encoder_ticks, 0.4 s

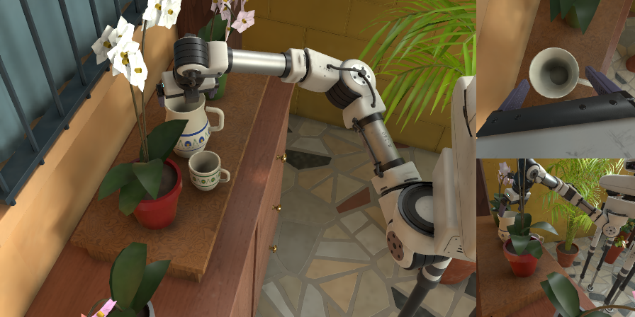R joints 60 116 -77 82 -97 103 81, 804 -222 1204, 25 -44 -86, -87 -49 0, 110. Torso joints 642. Camera 463 645 1972, 16 -66 -73, -97 -24 0
2727,3365,1176,2977,948,3218,2970,110,642

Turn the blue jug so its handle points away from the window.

2874,3387,1276,3118,1014,3257,2991,110,642
